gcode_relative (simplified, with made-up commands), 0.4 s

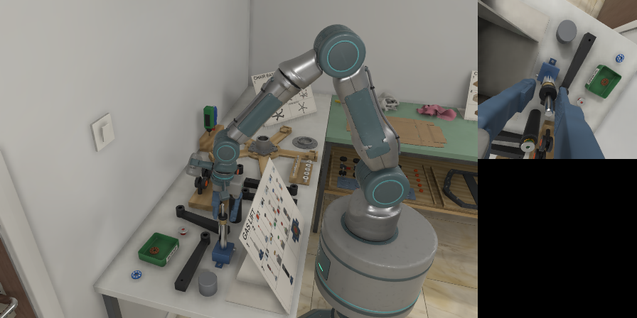R 508 -14 184, 11 -2 -99, 98 -16 12, 38. Base. Camera 446 853 908, 0 -86 -52, -100 -1 1

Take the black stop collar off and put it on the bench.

G91 G1 X-0.2 Y0.3 Z-0.5 A0.0 B0.0 C0.0 S24.3
